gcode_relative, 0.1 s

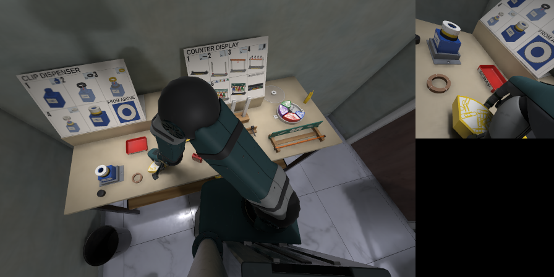R 251 430 57, -14 9 -99, 63 77 -2, 29, tips 15 15 125, 15 76 126, 7 44 65. Base. Head 2 62. Camera 4 177 804, 47 2 -88, 4 -100 0

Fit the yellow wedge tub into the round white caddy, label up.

G91 G1 X9.4 Y-17.8 Z13.5 A-1.7 B0.8 C-2.4 S14.9
